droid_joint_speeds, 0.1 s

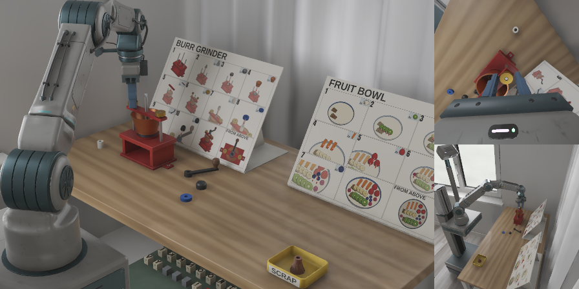R joints -35 49 1 60 -1 70 77, 597 381 157, 1 0 -100, 66 75 1, 37. Torso joints 495. Camera -546 -1069 858, 65 64 -41, 70 -71 1

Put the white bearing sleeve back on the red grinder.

[0.00, 0.00, 0.00, -0.01, 0.00, 0.01, 0.00, 0.66, 0.000]
